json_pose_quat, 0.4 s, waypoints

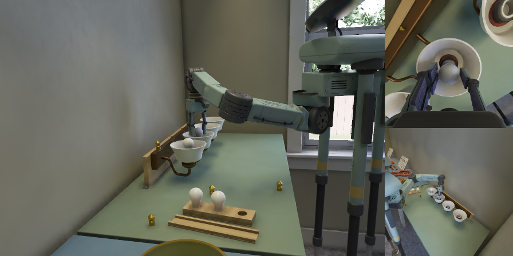R 657 -164 162, 0 0 -100, -87 -49 0, 49. Base. Camera 678 1121 454, 0 -98 -21, -100 1 -5
{"arm": {"position": [0.657, -0.164, 0.162], "rotation": [0.000, -0.862, 0.507, 0.002], "gripper": 0.049}, "base": [0.000, 0.000, 0.000]}

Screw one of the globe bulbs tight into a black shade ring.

{"arm": {"position": [0.656, -0.164, 0.162], "rotation": [0.000, -0.945, 0.327, 0.002], "gripper": 0.050}}
